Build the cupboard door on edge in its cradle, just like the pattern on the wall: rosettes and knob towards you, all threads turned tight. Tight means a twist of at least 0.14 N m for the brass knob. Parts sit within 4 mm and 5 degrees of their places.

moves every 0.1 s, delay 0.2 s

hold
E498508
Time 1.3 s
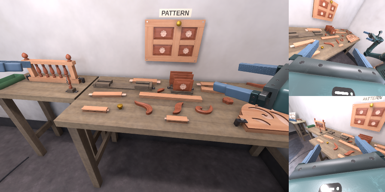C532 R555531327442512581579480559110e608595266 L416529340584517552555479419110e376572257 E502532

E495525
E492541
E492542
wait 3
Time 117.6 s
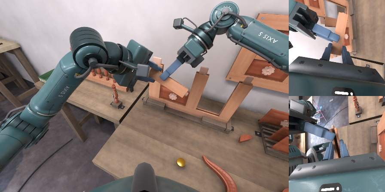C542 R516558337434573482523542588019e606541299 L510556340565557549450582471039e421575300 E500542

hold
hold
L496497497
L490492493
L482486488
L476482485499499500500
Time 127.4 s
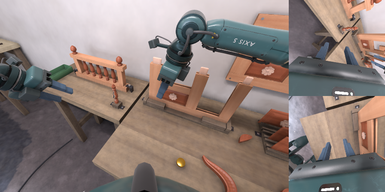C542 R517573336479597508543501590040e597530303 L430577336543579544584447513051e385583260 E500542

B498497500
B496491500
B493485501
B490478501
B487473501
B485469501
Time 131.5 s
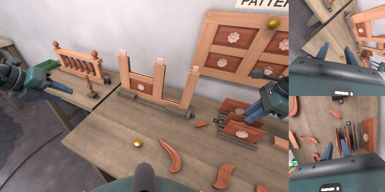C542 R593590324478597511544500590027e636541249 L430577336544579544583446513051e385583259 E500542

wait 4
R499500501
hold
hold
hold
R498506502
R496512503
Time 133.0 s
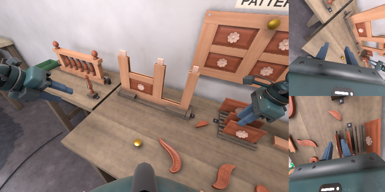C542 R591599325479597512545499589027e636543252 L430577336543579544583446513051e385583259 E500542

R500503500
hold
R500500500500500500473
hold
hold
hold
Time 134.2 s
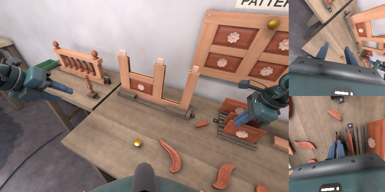C542 R590601325479597512545499589005e636543252 L430577336543579544583446513051e385583259 E500542

R496471499
R490467497e500492502 Le500500500
R478462493500499501500
R466459489
R459457491500500502500
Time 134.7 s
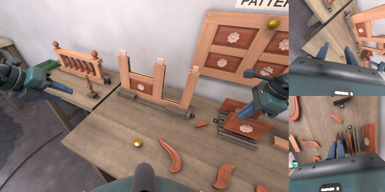C542 R586586324478597512544499590005e635540253 L430577336543579544583446513051e385583259 E500542

R456456497
R455455507500500502500
R455456515
R457458524500499502500e474480549
R459460530e469476547
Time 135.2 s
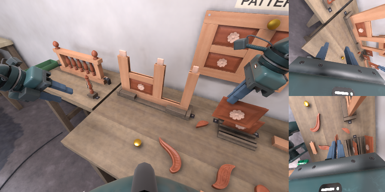C542 R564564324476596512545500590005e629535270 L430577336543579544583447513051e385583259 E500542

R462463536e465479545
R464465540501500501500e461480542
R466467544501500502500e458481538
R468468547e455479533
R470470550501500501500
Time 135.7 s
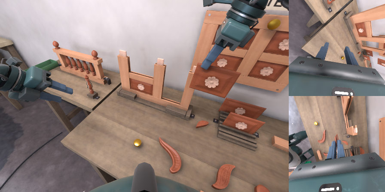C542 R544544343474596512544501590005e610524293 L430577336543579544583447513051e385583259 E500542

R472472550
R475476547501500501500
R479482541
R487496527502501501500
R494510513
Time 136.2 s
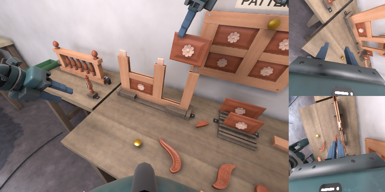C542 R529530366472595511543502590005e582514305 L430577336543579544583447513051e385583259 E500542

R501512505
hold
hold
hold
hold
R500498499
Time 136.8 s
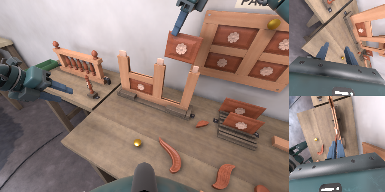C542 R528533370472595513544500590005e580515306 L430577336543579544583446513051e385583259 E500542

R499497499501499500500
R499500499
R500504500
R500507500
R500507500
R501505499
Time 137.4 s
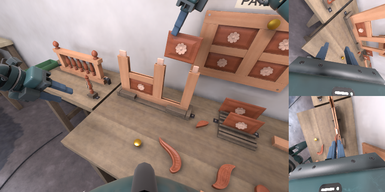C542 R528534369472595514543500590005e581516306 L430577336544579544583446513051e385583259 E500542

R503502499
R503502499
R501503499499500500500
R499504500499500499500
R499504500
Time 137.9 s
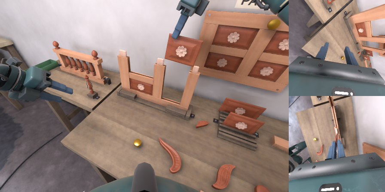C542 R528536369472595514543500590005e583517306 L430577336544579544583446513051e385583259 E500542

R498506501499500498500
R498508501499500497500
R497508502498500496500
R497507501498500496500
R498505501
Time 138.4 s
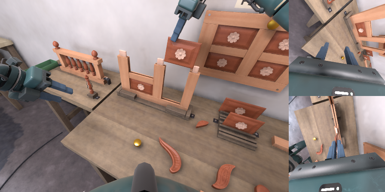C542 R528539369475596512543500590005e580517307 L430577336543579544583446513051e385583259 E500542

hold
R500500500
hold
hold
hold
R499501501499500500500
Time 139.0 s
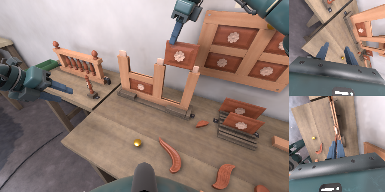C542 R527541370478597511543500590005e579517308 L430577336543579544583446513051e385583259 E500542

R499503501498499500500
R499505500
R500505500
R500505500
R500505500
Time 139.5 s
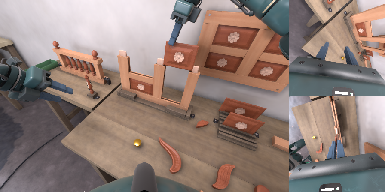C542 R526542370478597509543502590005e578518308 L430577336543579544583446513051e385583259 E500542

R500506500
R500505500
hold
hold
hold
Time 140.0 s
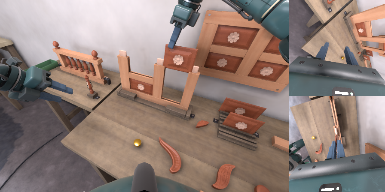C542 R526545370478597509543502590005e579519308 L430577336543579544583446513051e385583259 E500542

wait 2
R500506500
R500513500
R500520500
R500522500
R500524499
R500525499500500499500
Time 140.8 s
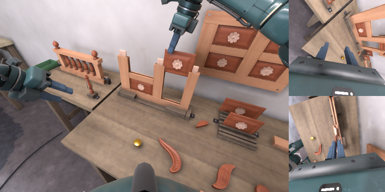C542 R526550370478597509543502590005e580522308 L430577336544579544583446513051e385583259 E500542

R501525500
R500524500
R500524500
R500524500
R500524500
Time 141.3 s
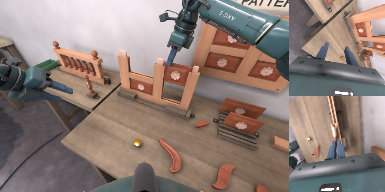C542 R526564370478597509542501591005e584529309 L430577336544579544583446513051e385583259 E500542

R500524499
R500525499
R500525500
R500524500
R501524500
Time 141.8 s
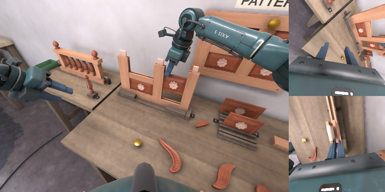C542 R526577370478597509542501591005e586536309 L430577336543579544583446513051e385583259 E500542

R501524500501500500500
R500524499
R500521499
R500516500
R500509500
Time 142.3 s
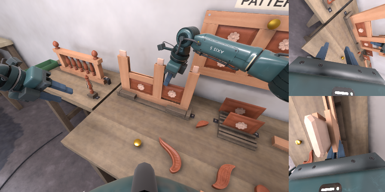C542 R526590370478597510542500591005e588542308 L430577336543579544583446513051e385583259 E500542

hold
hold
R500501500500499500519
hold
hold
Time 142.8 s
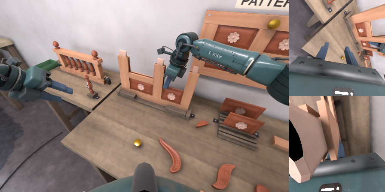C542 R527592370478597510542500591005e588543308 L430577336543579544583446513051e385583259 E500542

hold
hold
R500499500
hold
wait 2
R500490500 L508502496501504501500
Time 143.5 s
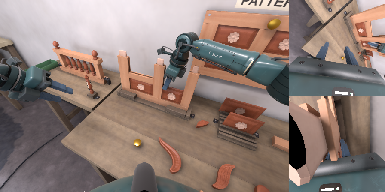C542 R526592370478597510542500591024e588543308 L430577336544579544583446513051e385583259 E500542

R500479500 L517504490502509503500
R500468499500501500500 L530508483503516505500
R502464496499504501500 L539510477504522507500
R508463485499512504500 L548512473505527508500
R516465472500521507500e539486480 L552513470506529508500e513508513
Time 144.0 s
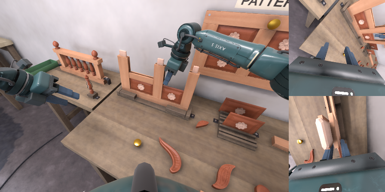C542 R527580369478597510544501590024e588538308 L441580329547580538588452493051e387585260 E500542

R522468462500530510500e551489470 L554513469506530507500e517510516
R525470456499535513500e554493462 L553513469506530507500e520510519
R528474455498536515500 L552513470506530506500
R532479457497535516500 L553513470507530505500
R535484460496535517500 L553513469507530504500
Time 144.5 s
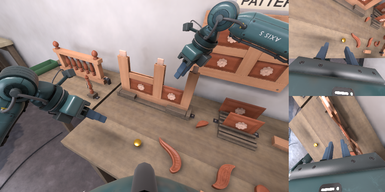C542 R538564350468592523581514557024e612533292 L469587314551584520576467444051e395589269 E500542

R539491464496534518500 L552513469507530502500e524503523
R546505472495532518500 L552513469507530501500e526501523
R550518482495529518500 L552513469507530500500
R548530494496522514500 L553512470507530499500
R541535504497514509500 L552512470507530498500
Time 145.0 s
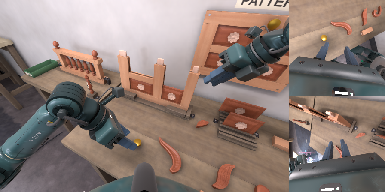C542 R560563334458582539590544503024e633538261 L497594299553585503536480409051e410592281 E500542

R530531508498508505500 L552512470507530497500
R520522507499505503500 L552513470507530497500
R511511503 L552513470507530496500
L550513471507529495500e544504506
L544515475506524495500e538504501
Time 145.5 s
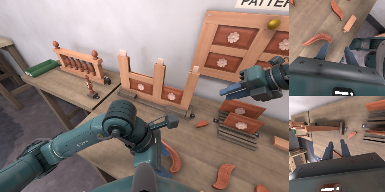C542 R574576337457579543584553487024e636541249 L524601283553583484482492402051e432595288 E500542

L536517480504518496500e529504498
L523519487502510498500e517505496
L513518493e507506494
L505511498
hold
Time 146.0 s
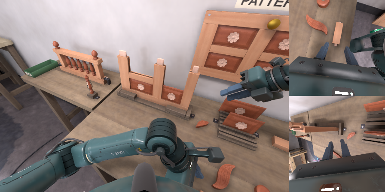C542 R574576337457579543584553488024e636540249 L541609274551582475455500410051e445597288 E500542

L500501501
hold
L500500500500500500500
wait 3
L504507499
L507515497
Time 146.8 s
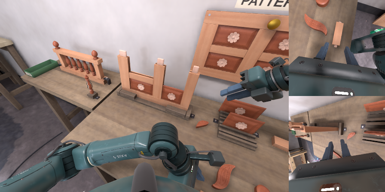C542 R574576337457579543584553488024e636541249 L541610274551582475456500410051e445598287 E500542

L511521494
L512523494
L512521494
L510517495
L506510497
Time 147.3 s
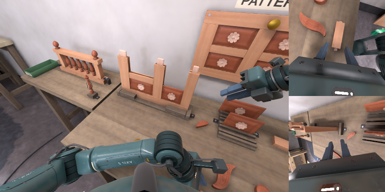C542 R574576337457579543584553488024e636541249 L545619272551582475456500410051e447600284 E500542

hold
hold
L500500500500499500460
L500500500500499500460
L500500500500500500460
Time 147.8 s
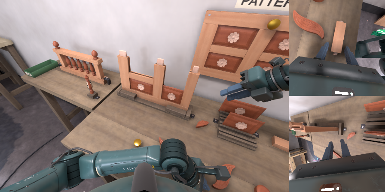C542 R574576337457579543584553488024e636541249 L548623271551582475456500410051e448601283 E500542

L500500500500500500460
hold
hold
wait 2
R495497501495503502520 L500492500
R490494502490508505500 L500482501
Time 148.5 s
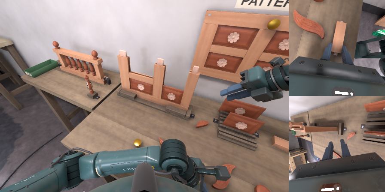C542 R574576337457579543584553488024e636541249 L548623271552582475457500410031e448601283 E500542

R483489502483513508500 L499472503501500500500
R477485502478518509500 L497467506503501499500e506490510
R473481503474521510500 L491465518508502497500e499487514
R471480503472523510500e485490539 L485465531514503496500
R471480502471523509500e483489538 L480466540518503495500
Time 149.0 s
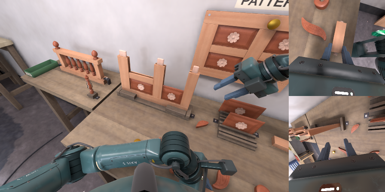C542 R566571337455584531572554457044e633540263 L547611273552582477456503410031e450597288 E500542

R471480502471524507500e480487538 L479465544520504494500
R471481502470524505500e479487535 L478466546521504494500
R471479503470524504500 L478464547521504494500
R472480503470524502500 L477465546521504495500
R471479503470524500500 L477465546521503496500
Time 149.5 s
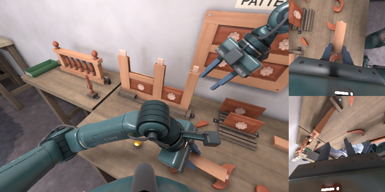C542 R551560338452587505537526411044e622533281 L536593294559580502452537420031e437585298 E500542

R471480502470524497500 L477465547522503497500
R472480502470524496500 L478464547522503498500
R472482502472522496500 L478464546522502498500
R473487501475520496500 L478465545522502499500e478483501
R478499498484512497500 L478467543520502499500
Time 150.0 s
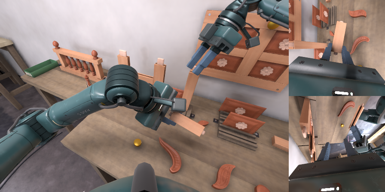C542 R536550340451585480495474404044e607525296 L524574318564571528451566444031e423573302 E500542

R485511495493505499500 L481469538518501499500
R493511496 L486476529514501500500
R498504498 L491484520510500500500
L495492510505500500500
L498497503
